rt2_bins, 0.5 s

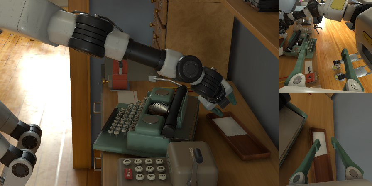R 872 -326 92, 45 65 -62, 73 13 67, 42. L 423 -13 408, -22 -84 -50, -96 28 -5, 124. Camera 461 -1666 750, 8 91 -41, 100 -7 3

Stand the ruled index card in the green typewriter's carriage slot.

0 93 151 198 138 143 111 227 128 128 128 128 128 128 0
